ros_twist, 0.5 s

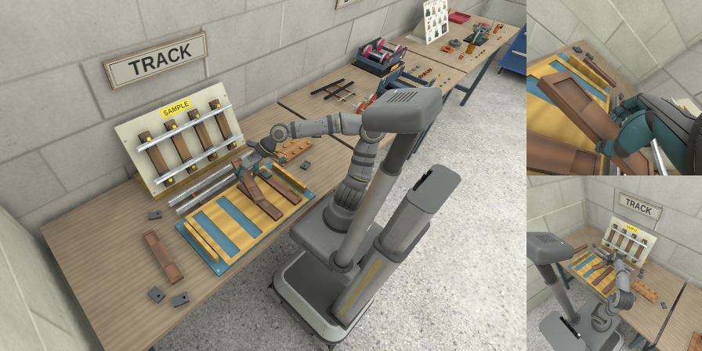R 368 250 132, 5 13 -99, 32 94 14, 37, tips 13 12 104, 18 61 105, 4 61 106. Base. Camera -190 747 969, 46 -49 -74, -69 -72 4

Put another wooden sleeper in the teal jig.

twist: {linear: {x: -0.077, y: 0.132, z: -0.112}, angular: {x: -0.01, y: 0.00, z: 0.47}}
gripper: {position: 0.022}
thumb: {thumb_x: 0.000, thumb_y: 0.000, thumb_z: 0.000}
index: {index_x: 0.000, index_y: 0.000, index_z: 0.000}
middle: {middle_x: 0.000, middle_y: 0.000, middle_z: 0.000}
cmd_vel: {linear: {x: 0.000, y: 0.000}, angular: {z: 0.000}}
